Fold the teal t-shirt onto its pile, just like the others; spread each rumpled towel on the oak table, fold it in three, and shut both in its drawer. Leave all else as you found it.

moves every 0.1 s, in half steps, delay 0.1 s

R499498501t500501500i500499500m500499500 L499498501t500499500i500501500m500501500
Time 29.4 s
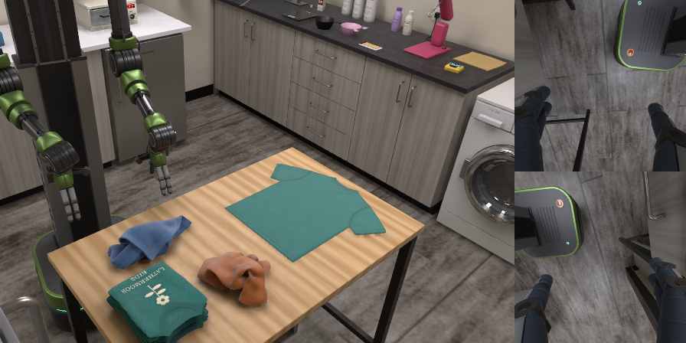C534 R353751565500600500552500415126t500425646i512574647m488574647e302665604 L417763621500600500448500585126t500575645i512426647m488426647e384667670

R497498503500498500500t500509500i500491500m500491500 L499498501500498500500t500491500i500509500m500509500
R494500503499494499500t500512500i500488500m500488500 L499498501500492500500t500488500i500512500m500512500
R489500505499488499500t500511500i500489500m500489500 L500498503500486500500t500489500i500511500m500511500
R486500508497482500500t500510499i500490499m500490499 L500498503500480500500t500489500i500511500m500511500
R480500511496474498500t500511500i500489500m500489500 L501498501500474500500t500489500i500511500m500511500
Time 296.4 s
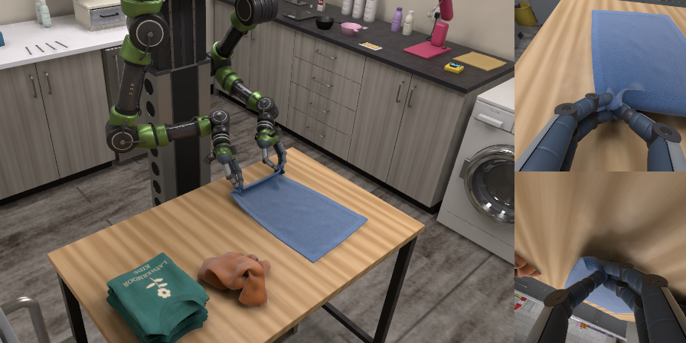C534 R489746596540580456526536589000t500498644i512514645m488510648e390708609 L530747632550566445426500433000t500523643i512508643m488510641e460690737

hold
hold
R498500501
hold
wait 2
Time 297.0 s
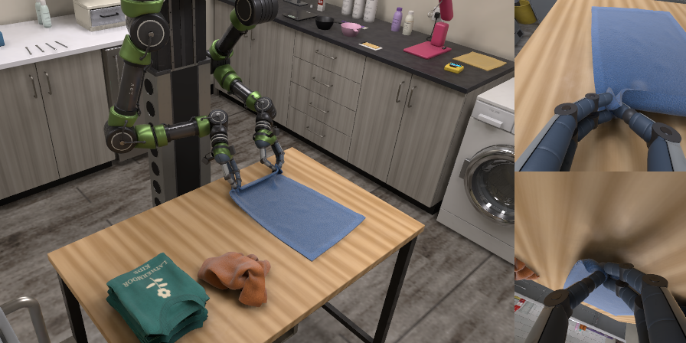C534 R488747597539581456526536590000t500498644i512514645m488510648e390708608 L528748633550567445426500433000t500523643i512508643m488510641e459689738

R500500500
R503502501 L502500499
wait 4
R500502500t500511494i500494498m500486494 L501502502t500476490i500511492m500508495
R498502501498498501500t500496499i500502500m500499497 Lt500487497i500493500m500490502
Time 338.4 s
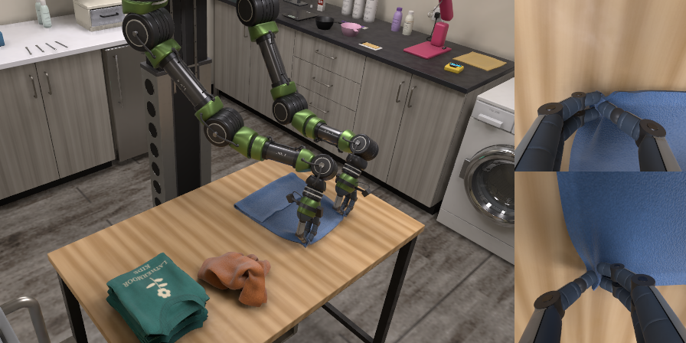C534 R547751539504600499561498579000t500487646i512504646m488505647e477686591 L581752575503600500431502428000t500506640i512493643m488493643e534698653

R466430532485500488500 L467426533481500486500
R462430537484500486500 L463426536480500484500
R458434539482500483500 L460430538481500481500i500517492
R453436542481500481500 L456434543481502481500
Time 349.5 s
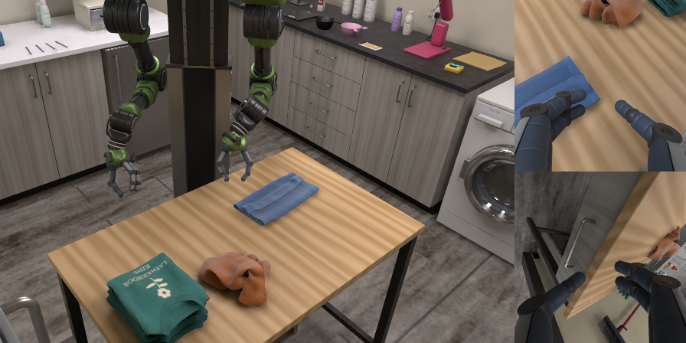C534 R398745580537566435582444489039t500471645i512527646m488527646e400695700 L489730585506582443401500489039t500529646i512473646m488473647e510696704

hold
hold
hold
R497504495503498503500
R495510490506496508500t500505499i500496499m500496499
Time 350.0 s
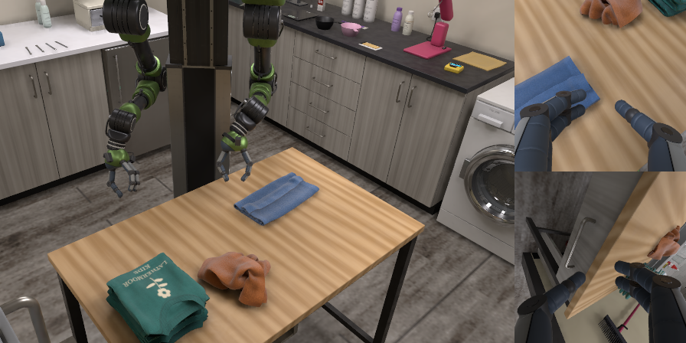C534 R397745580537566434582444489039t500471645i512527646m488527646e401695700 L489730585507582443401500489039t500529646i512473646m488473647e510696704

R493518483508494513500t500503500i500497500m500497500
R490524478511492516500t500504500
R489530475513490519500t500509498i500493499m500493499
R487532475514490521500t500501500i500499500m500499500
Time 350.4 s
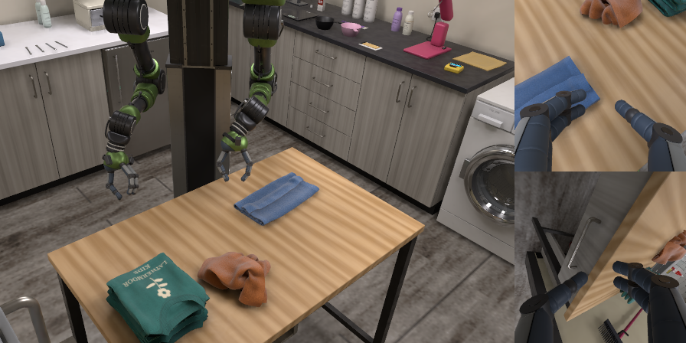C534 R396748578535570438585449489033t500475645i512525646m488525646e399697697 L489730585506582443401500489039t500529646i512473646m488473647e510696704

R487534475514490521500t500507498i500494499m500494499
R487534475515490520500t500496502i500502501m500501501
R483538475515496505500
R479540474516504489500
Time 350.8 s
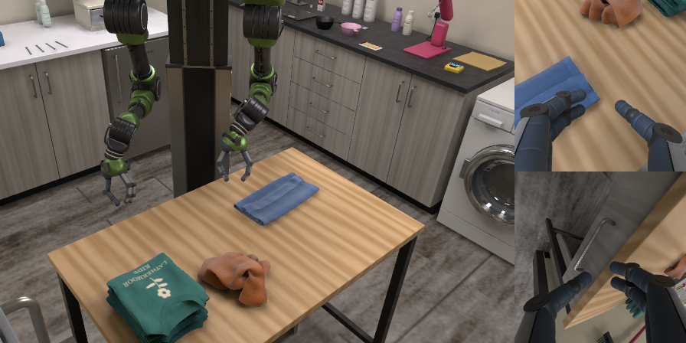C534 R394753574530578446591459491023t500480644i512521646m488520646e396702689 L489730585506582443401500489039t500529646i512473646m488473647e510696704

R475546475519512475500
R471548472521514467500m500501500
R471550474520516464500
R471548474521516463500
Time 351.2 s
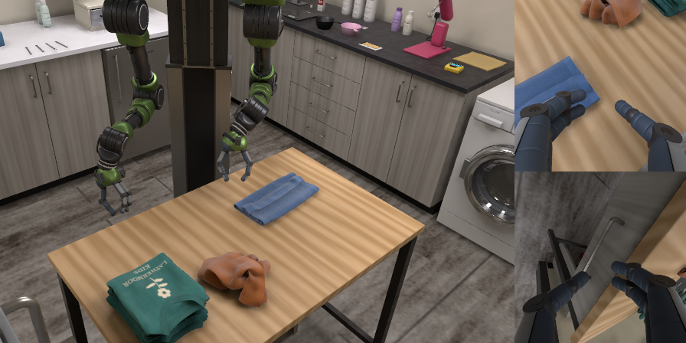C534 R391760570535580452586452483030t500476646i512523647m488522647e400706679 L489730585506582443401500489039t500529646i512473646m488473647e510696704

R474546477521516463500
R479542480519516462500
R487536487514512465500
R494532492507508465500
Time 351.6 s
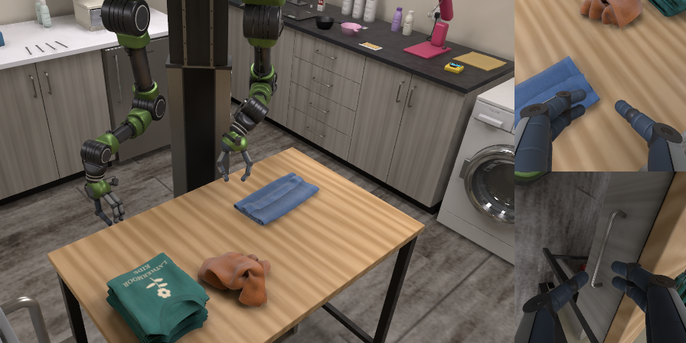C534 R387768567548577457573438470030t500476646i512523647m488523647e402710666 L489730585506582443401500489039t500529646i512473646m488473647e510696704

R497528495500504466500
R499526496498504468500
R499526497495502469500
R499524497494502468500
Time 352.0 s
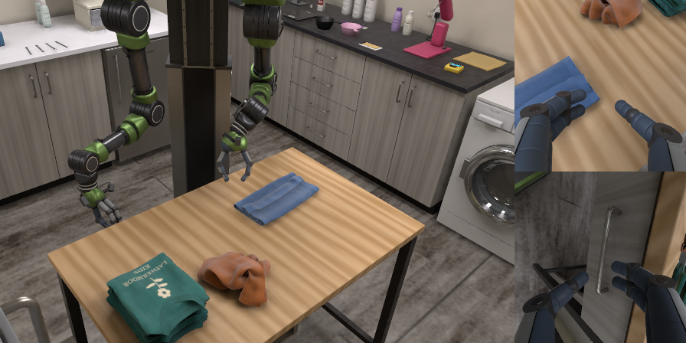C534 R387773565560568457559426466030t500476646i512523647m488523647e402711660 L489730585506582443401500489039t500529646i512473646m488473647e510696704

R499522497494502468500
R501522498494502468500
R501518498495502469500
R500516500495502471500
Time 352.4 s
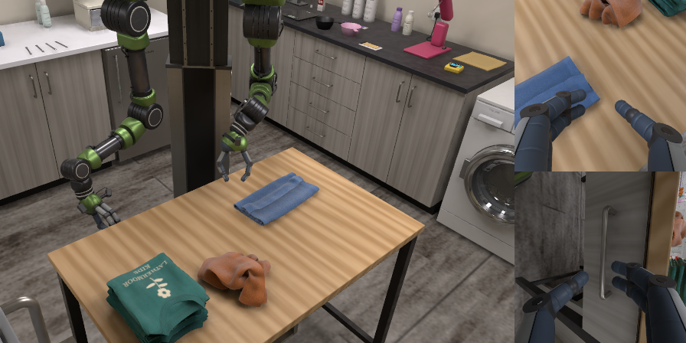C534 R387776565570555455545416468030t500476646i512523647m488523647e401712655 L489730585506582443401500489039t500529646i512473646m488473647e510696704

R500512500496500473500
R500508500495500477500
R500506500495500482500
R500504500496500486500
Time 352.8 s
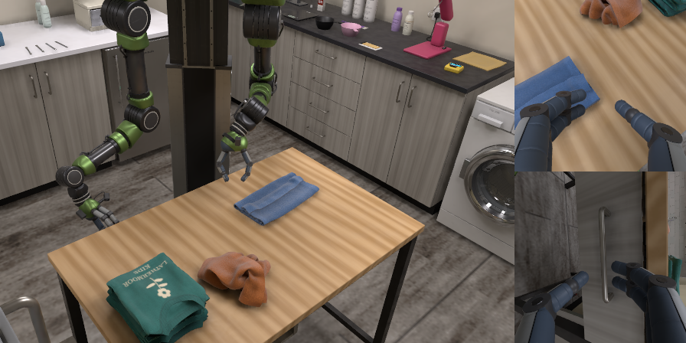C534 R387778565578542453531410470030t500476646i512523647m488523647e399712651 L489730585507582443401500489039t500529646i512473646m488473647e510696704

R499502502499500491500
hold
hold
hold
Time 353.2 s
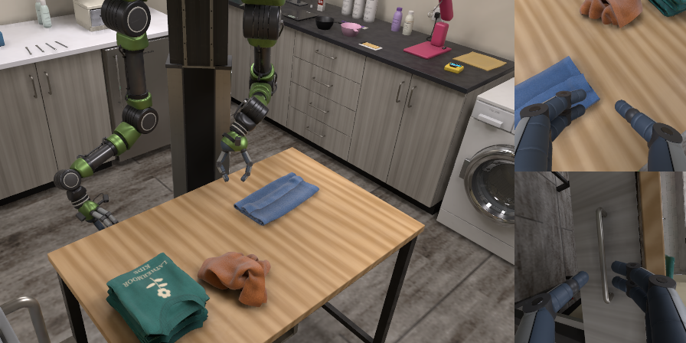C534 R387778565580536452525407472030t500476646i512523647m488523647e398712649 L489730585507582443401500489039t500529646i512473646m488473647e510696704

R508502496
R516504490
R523506489
R525506487
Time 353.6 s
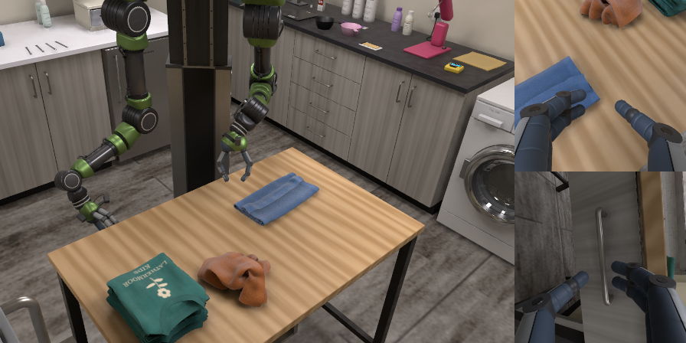C534 R388779564580536452525407472030t500476646i512523647m488523647e398712649 L489730585507582443401500489039t500529646i512473646m488473647e510696704

R525508487
R525508487498502499500
R525508487
R525506487
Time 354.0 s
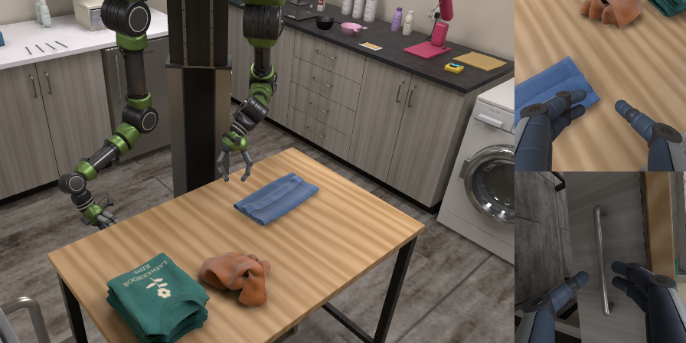C534 R392780562580536452525407472030t500476646i512523647m488523647e397712649 L489730585507582443401500489039t500529646i512473646m488473647e510696704

R520504490
R515504492
R510502495
hold
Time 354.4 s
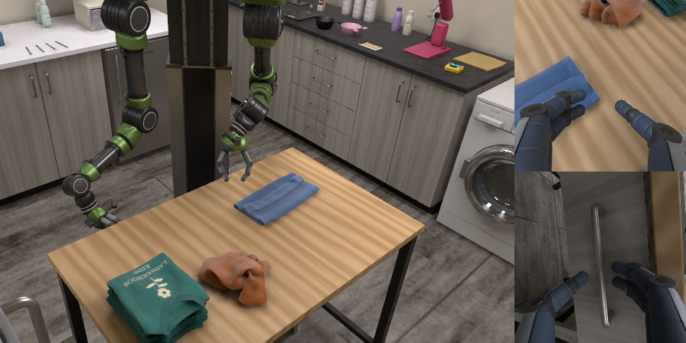C534 R395781560580536451525407472030t500476646i512523647m488523647e397712650 L489730585507582443401500489039t500529646i512473646m488473647e510696704

hold
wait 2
Rt500506500i500495500m500495500
hold
Rt500506500i500495500
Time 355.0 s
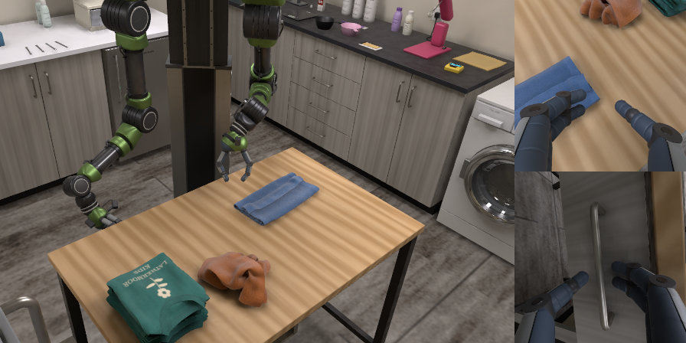C534 R396781559580536451525407472029t500476646i512523647m488522646e397712650 L489730585507582443401500489039t500529646i512473646m488473647e510696704

Rt500506500i500495500m500495500
Rt500506500i500495500m500495500
Rt500506500i500495500m500495500
Rt500506500i500495500m500495500
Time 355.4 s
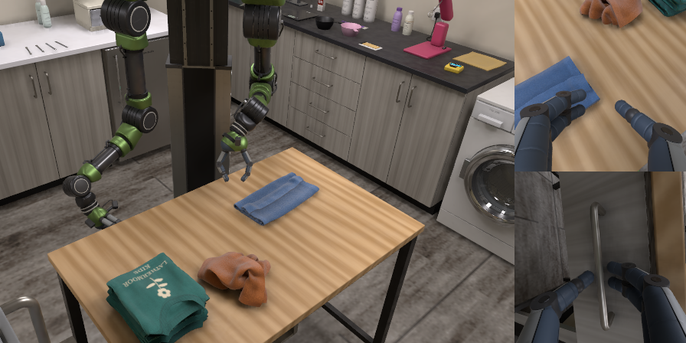C534 R396781560580536451525407472015t500484646i512517647m488516647e397712650 L489730585507582443401500489039t500529646i512473646m488473647e510696704

Rt500506500i500495500m500495500
Rt500506500i500495500m500495500
Rt500506500i500495500m500495500
Rt500501499i500494500m500495500
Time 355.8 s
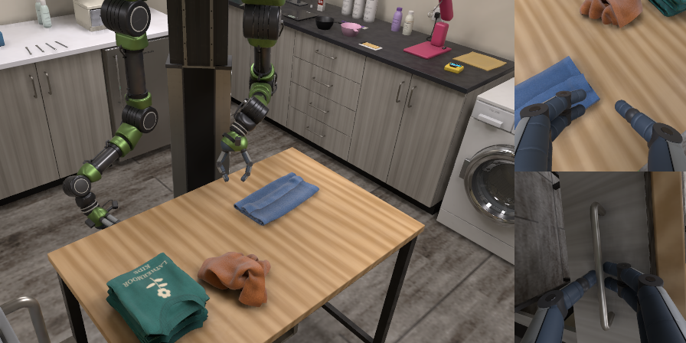C534 R396781560580536451525407472003t500490646i512511647m488511647e397712650 L489730585507582443401500489039t500529646i512473646m488473647e510696704

Ri500500499m500495500
Rt500506497i500496498m500498499
Rt500513495i500492496m500494497
Rt500519491i500487494m500491494
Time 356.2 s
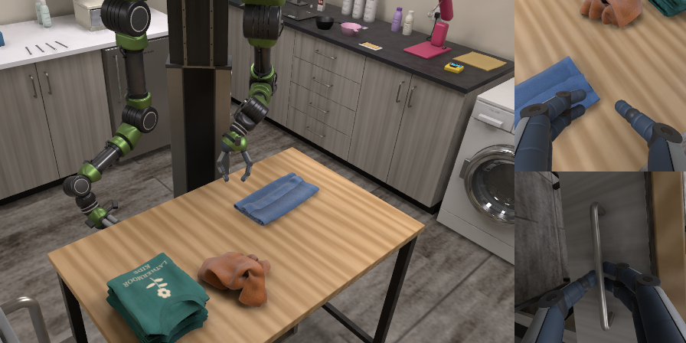C534 R396781559580536451525407472000t500491646i512510647m488506647e397712650 L489730585507582443401500489039t500529646i512473646m488473647e510696704

Rt500518491i500486494m500490495
hold
Ri500487494m500492496
hold
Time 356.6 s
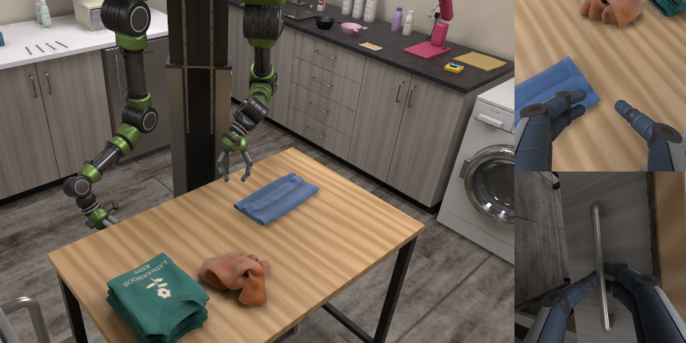C534 R396782559580536452525407472000t500495645i512508646m488503644e397712650 L489730585507582443401500489039t500529646i512473646m488473647e510696704

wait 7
Rt500515492
hold
hold
R491496508
R487496513
R480496521
R474494529i500487494
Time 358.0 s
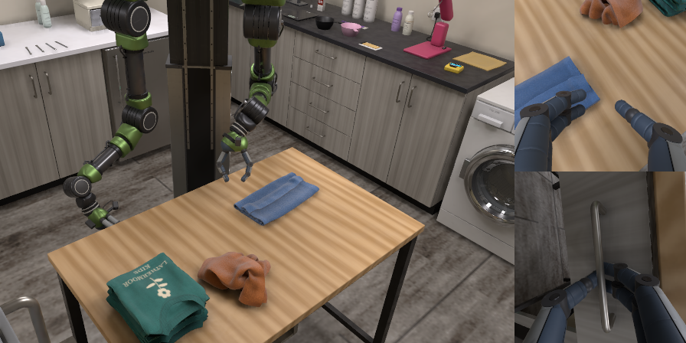C534 R396782559580536451524407472000t500495645i512508646m488503644e397712650 L489730585506582443401500489039t500529646i512473646m488473647e510696704

R467494536
R463496541m500492496
R460496546
R457496547
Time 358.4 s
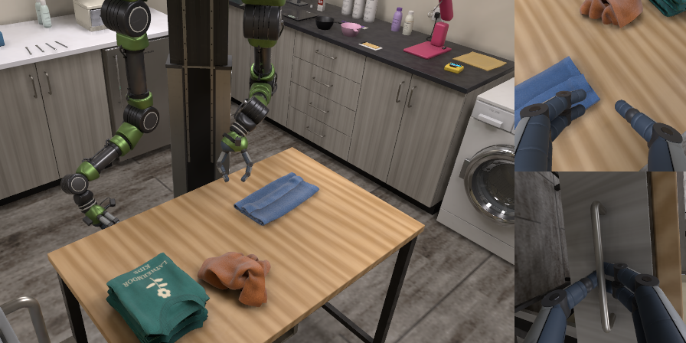C534 R392782564580536451524407472000t500495645i512508646m488503644e398712651 L489730585506582443401500489039t500529646i512473646m488473647e510696704

R457494549
R454494550
R454494550
R454496550
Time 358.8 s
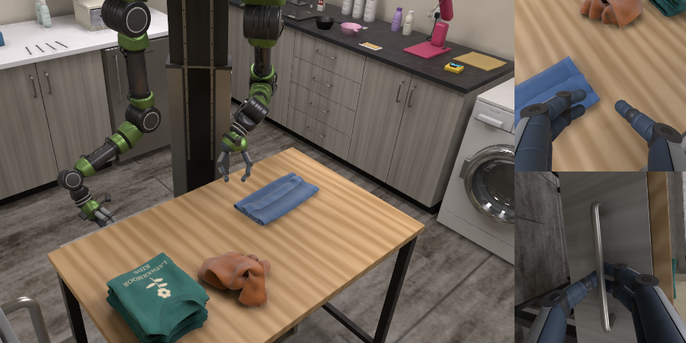C534 R386782571580536451524407472000t500495645i512508646m488503644e400712651 L489730585506582443401500489039t500529646i512473646m488473647e510696704

R454496550
R454496550t500514493m500491496
R454494550
R454496550
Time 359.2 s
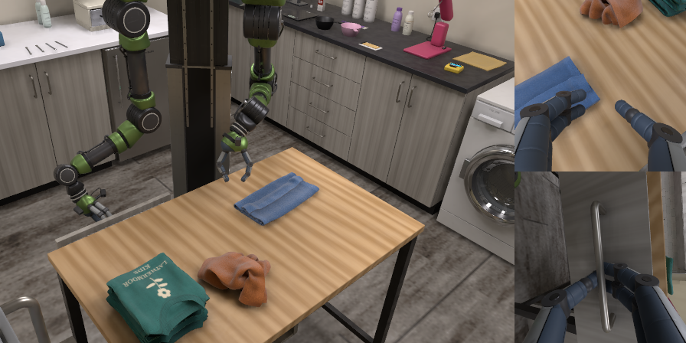C534 R380782577580536451524407472000t500495645i512508646m488503644e401712651 L489730585506582443401500489039t500529646i512473646m488473647e510696704

R454496550
R454496550
R454496550
R453496552m500490495
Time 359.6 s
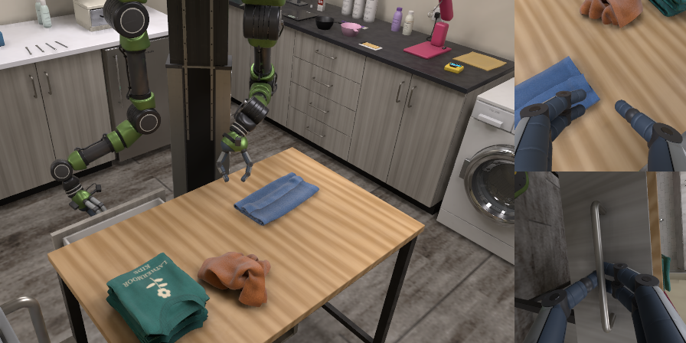C534 R374782584580536451524407472000t500495645i512508646m488503645e401712649 L489730585506582443401500489039t500529646i512473646m488473647e510696704

R454496550
R457494549
R460494546
R463496543
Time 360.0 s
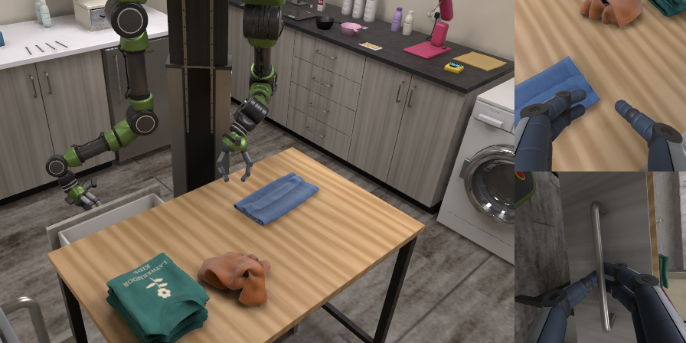C534 R368782591580536451524407472000t500495645i512508646m488503645e399712648 L489730585506582443401500489039t500529646i512473646m488473647e510696704

R467496536
R474496527
R481496519
hold
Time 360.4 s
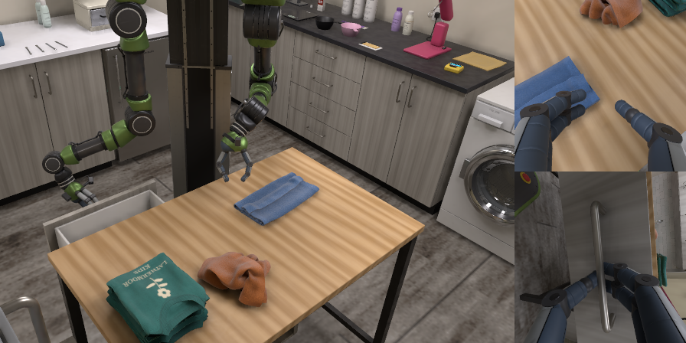C534 R364782595580535451524407472000t500495645i512508646m488503645e398712647 L489730585506582443401500489039t500529646i512473646m488473647e510696704

hold
Rt500514494m500490494
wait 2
R493496508
R490494511
R486494517t500513493m500489493
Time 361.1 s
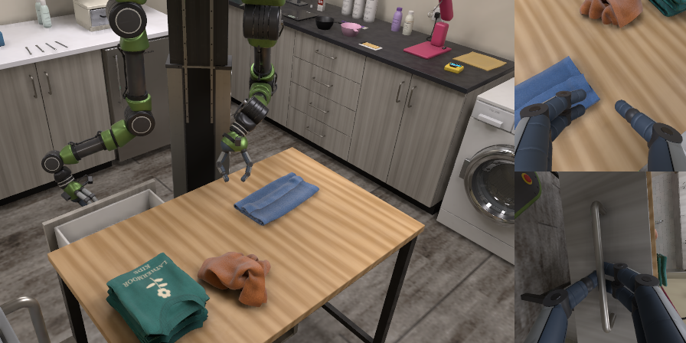C534 R363782596580536451524407472000t500496645i512508646m488503644e397712647 L489730585507582443401500489039t500529646i512473646m488473647e510696704

R484496518
R484496518
R484496518
R484494518
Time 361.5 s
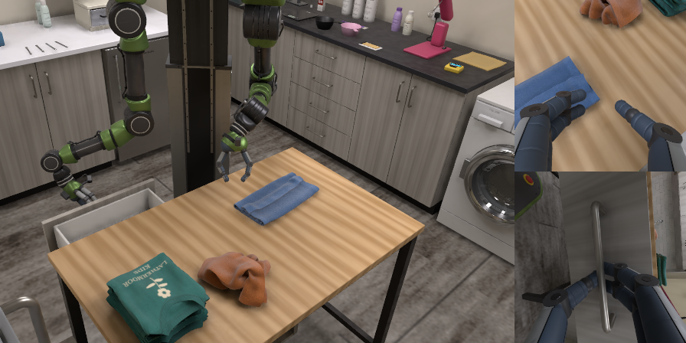C534 R362782598580536451524407472000t500496645i512508646m488503644e397712646 L489730585507582443401500489039t500529646i512473646m488473647e510696704

R484494518
R483494520
R483496520
R483496520
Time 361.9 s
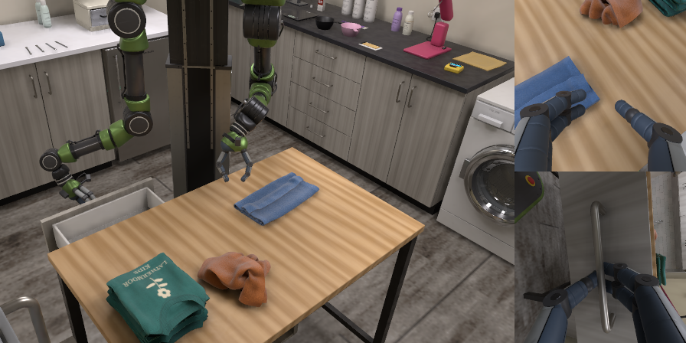C534 R360782599580536451524407472000t500496645i512508646m488503644e396712646 L489730585507582443401500489039t500529646i512473646m488473647e510696704

R484496518
R484494518
R484494518
R483494520
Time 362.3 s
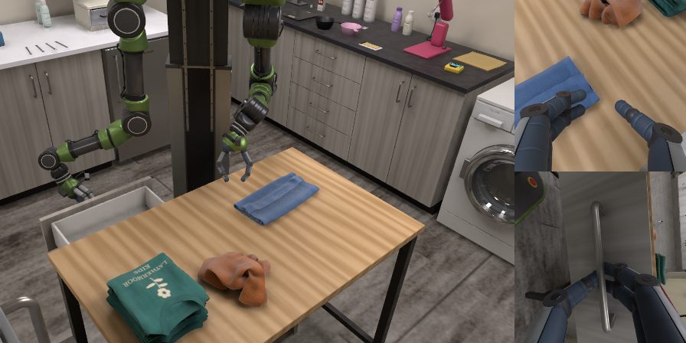C534 R359782601580536451524407472000t500496645i512508646m488503644e395712646 L489730585507582443401500489039t500529646i512473646m488473647e510696704

R483496520
R483496520
R484496518
R484494518
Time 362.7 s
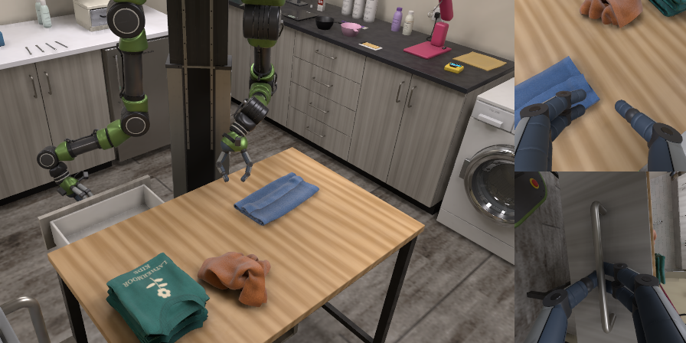C534 R357782603580536451524407472000t500496645i512508646m488503644e394712645 L489730585507582443401500489039t500529646i512473646m488473647e510696704

R484494518
R483494520
R483496520
R483496520
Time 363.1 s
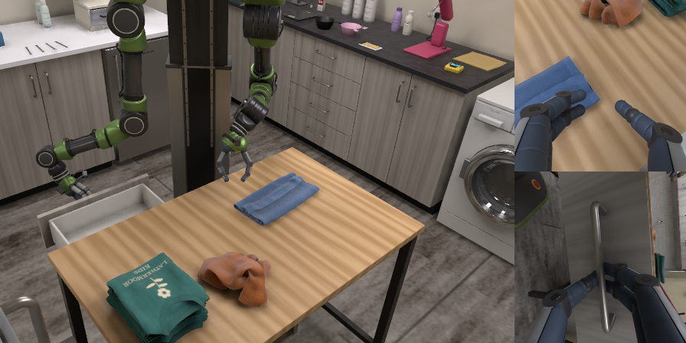C534 R355782605580536451524407472000t500496645i512507646m488503644e393712645 L489730585507582443401500489039t500529646i512473646m488473647e510696704

R484494518
R484494518
R484494518
R483496520t500512494m500488493
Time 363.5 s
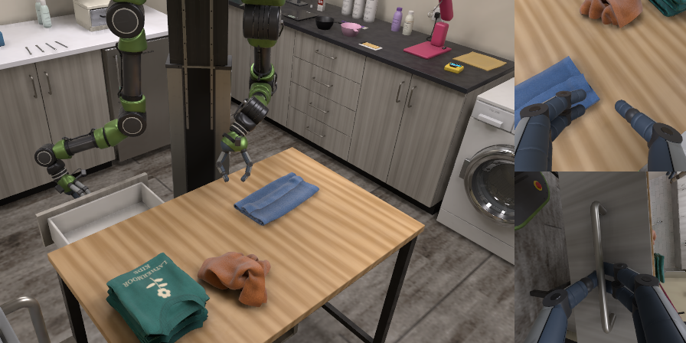C534 R354782607580536451524407472000t500496645i512507646m488503644e391712645 L489730585507582443401500489039t500529646i512473646m488473647e510696704

R483496520
R483494520
R484494518
R484496518
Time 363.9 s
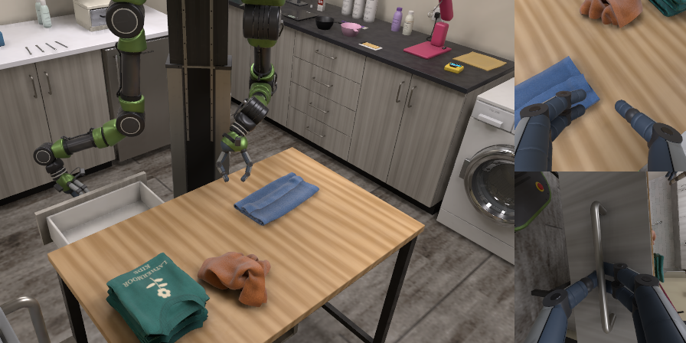C534 R352782609580536451524407472000t500496645i512507646m488503644e390712645 L489730585507582443401500489039t500529646i512473646m488473647e510696704

R484496518
R483496520
R483494520
R483496520
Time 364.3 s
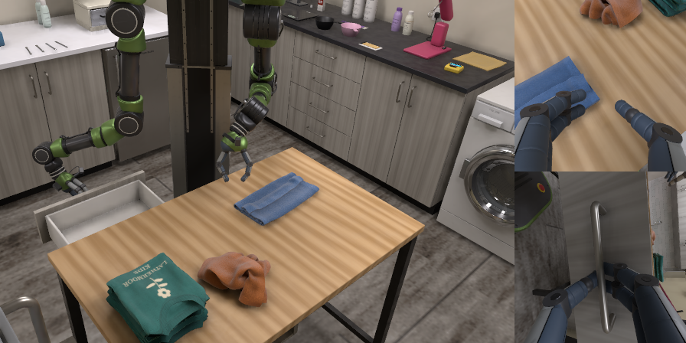C534 R350782611580535451524407472000t500496645i512507646m488503644e389712645 L489730585507582443401500489039t500529646i512473646m488473647e510696704

R483496520
R484496518
R484494518
R484494518
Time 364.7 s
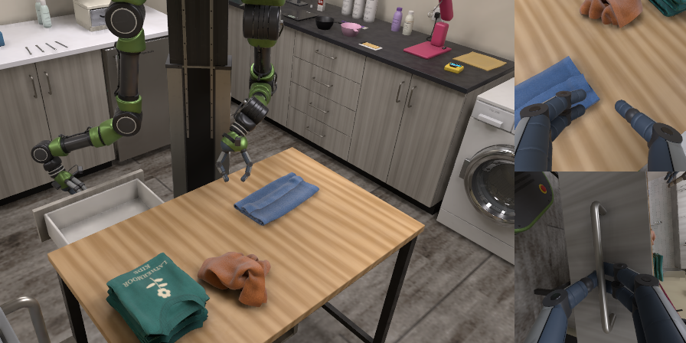C534 R349782613580536451524407472000t500496645i512507646m488503644e387712645 L489730585507582443401500489039t500529646i512473646m488473647e510696704

R483494520
R483496520
R483496520
R483496520
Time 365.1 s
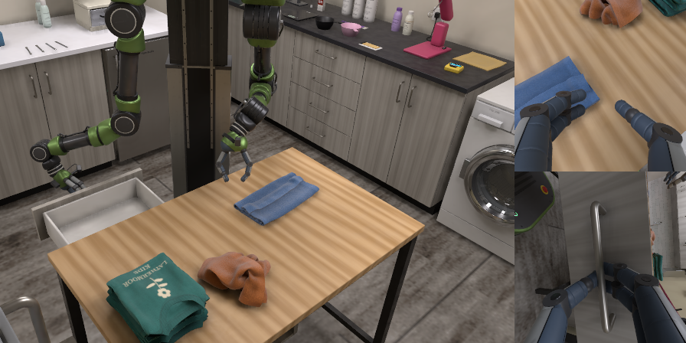C534 R347782614580536451524407472000t500496645i512507646m488503644e386712645 L489730585507582443401500489039t500529646i512473646m488473647e510696704

R483494520
R483494520
R483496520
R484496518
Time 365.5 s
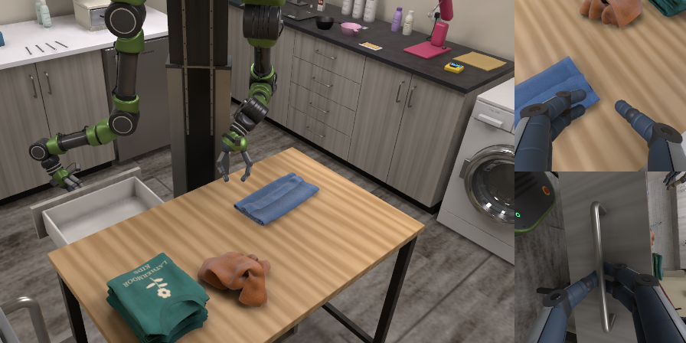C534 R345782616580535451524407472000t500496645i512507646m488503644e384712645 L489730585507582443401500489039t500529646i512473646m488473647e510696704

R484494518
R484494518
R483496520
R483496520
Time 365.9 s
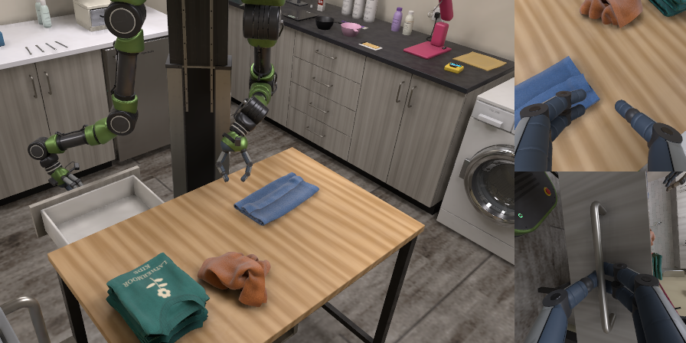C534 R344782618580536451524407472000t500496645i512507646m488503644e382712645 L489730585507582443401500489039t500529646i512473646m488473647e510696704

R483496520
R483494520
R483494520
R483494520
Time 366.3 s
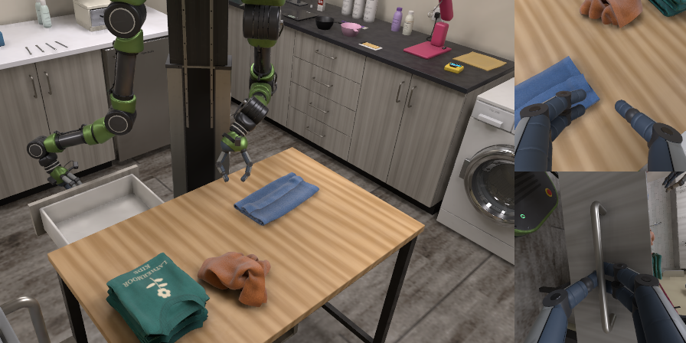C534 R342782620580535451524407472000t500496645i512507646m488503644e381711645 L489730585507582443401500489039t500529646i512473646m488473647e510696704

R484496518
R484496518
R484496518
R483494520t500511495m500487493
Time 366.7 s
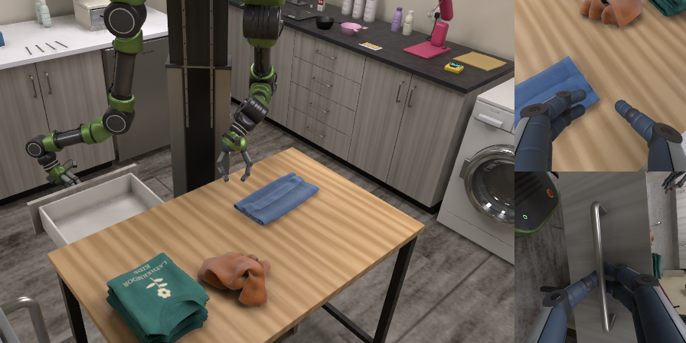C534 R340782622580535451524407472000t500496645i512507646m488503644e379711645 L489730585507582443401500489039t500529646i512473646m488473647e510696704

R483494520
R483494520
R483496520
R483496520
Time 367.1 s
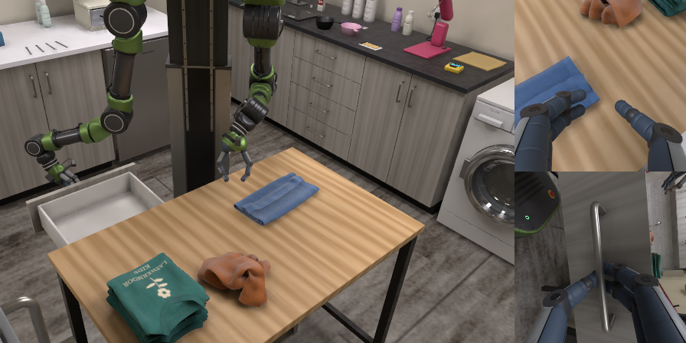C534 R339782624580535451524407472000t500495646i512507646m488502644e377711646 L489730585507582443401500489039t500529646i512473646m488473647e510696704

R483496520
R483496520
R480496521
R500498500t500516491m500492497
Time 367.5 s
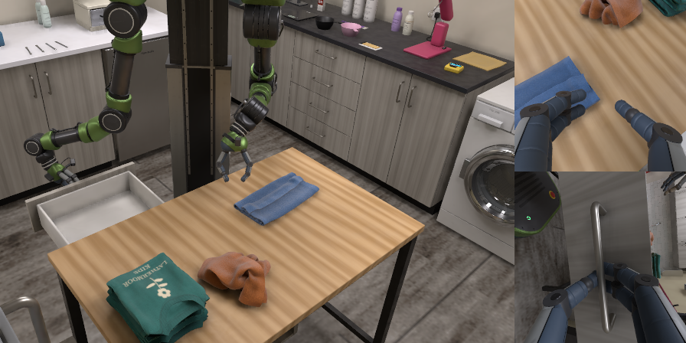C534 R338782625580535451524407472000t500495646i512508647m488503644e376710646 L489730585507582443401500489039t500529646i512473646m488473647e510696704

hold
R500496500
Rt500516491
Rm500491496
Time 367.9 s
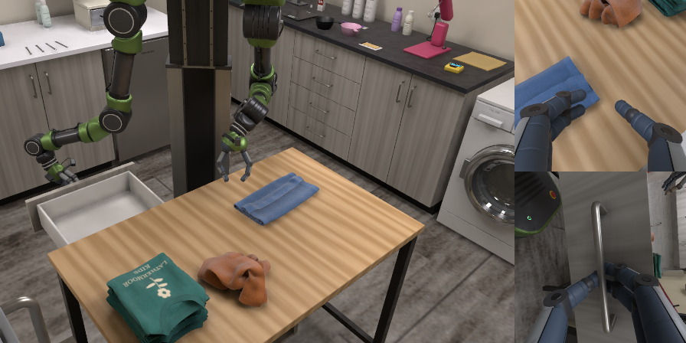C534 R338782625580536451524407472000t500497645i512507646m488503645e376711646 L488730585507582443401500489039t500529646i512473646m488473647e510696704

Ri500487494
R502498501
hold
hold
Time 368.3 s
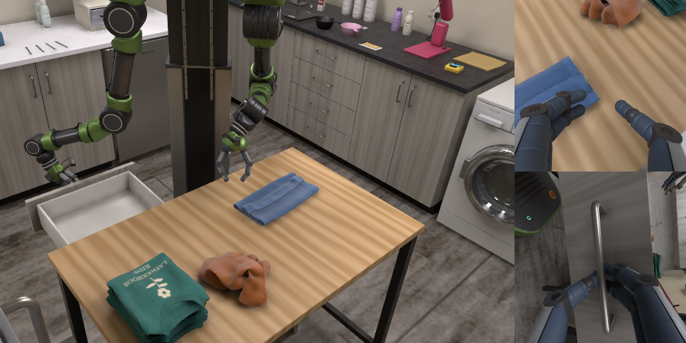C534 R338782625580536451524407472000t500497645i512507646m488503645e376711646 L488730585507582443401500489039t500529646i512473646m488473647e510696704

hold
R502498501
hold
hold
